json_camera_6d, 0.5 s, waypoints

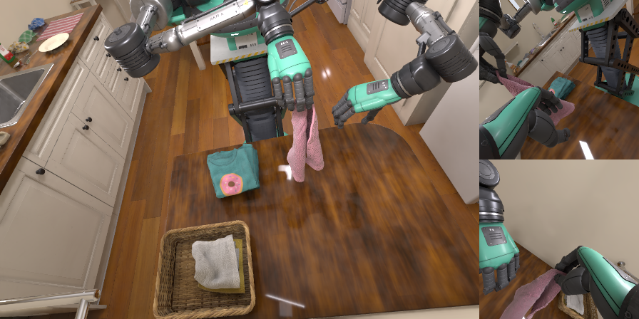R 141 -126 516, 31 70 64, 9 65 -75, 0, tips 15 48 121, 22 56 126, 3 55 125, -13 48 122, -28 51 109. L 296 -108 608, 10 52 85, 96 19 -23, 41, tips 15 -19 124, 21 -75 125, 4 -75 126, -13 -76 121, -28 -78 109. Base. Camera 1556, -20 -54 -82
{"right": {"position": [0.141, -0.126, 0.516], "rotation": [0.946, -0.293, -0.141, 0.089, 0.650, -0.755], "gripper": 0.000, "thumb": [0.015, 0.048, 0.121], "index": [0.022, 0.056, 0.126], "middle": [0.003, 0.055, 0.125], "ring": [-0.013, 0.048, 0.122], "little": [-0.028, 0.051, 0.109]}, "left": {"position": [0.296, -0.108, 0.608], "rotation": [0.277, -0.836, 0.474, 0.955, 0.186, -0.230], "gripper": 0.041, "thumb": [0.015, -0.019, 0.124], "index": [0.021, -0.075, 0.125], "middle": [0.004, -0.075, 0.126], "ring": [-0.013, -0.076, 0.121], "little": [-0.028, -0.078, 0.109]}, "base": [0.000, 0.000, 0.000]}

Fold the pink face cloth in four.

{"right": {"position": [0.141, -0.126, 0.516], "rotation": [0.946, -0.293, -0.141, 0.089, 0.650, -0.755], "gripper": 0.000, "thumb": [0.020, 0.075, 0.105], "index": [0.019, 0.035, 0.117], "middle": [0.005, 0.044, 0.120], "ring": [-0.013, 0.048, 0.122], "little": [-0.027, 0.052, 0.109]}, "left": {"position": [0.313, -0.120, 0.595], "rotation": [0.276, -0.836, 0.474, 0.955, 0.185, -0.231], "gripper": 0.045, "thumb": [0.015, -0.016, 0.124], "index": [0.021, -0.077, 0.125], "middle": [0.004, -0.077, 0.126], "ring": [-0.013, -0.078, 0.121], "little": [-0.028, -0.079, 0.109]}, "base": [0.000, 0.000, 0.000]}
